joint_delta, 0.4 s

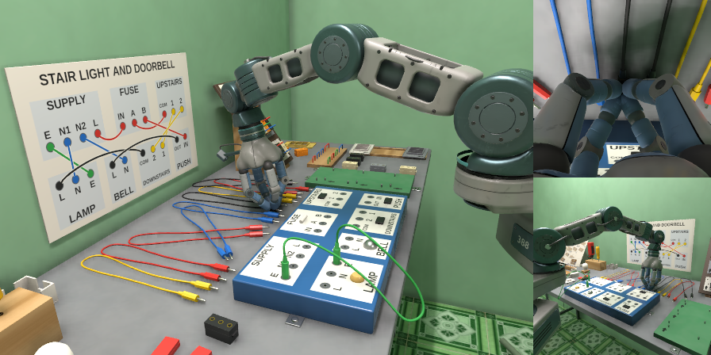R joints 15 34 64 51 17 78 103, 495 -415 25, -20 14 -97, -96 -22 17, 2, tips 0 -13 158, 13 0 158, 0 9 158, -10 0 158. Torso joints 572. Base. Camera 651 449 396, -16 -93 -33, -98 18 -5

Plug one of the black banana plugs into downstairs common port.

R452560415568485481450498t500520488i469500479m500471479r528500480 B500500500
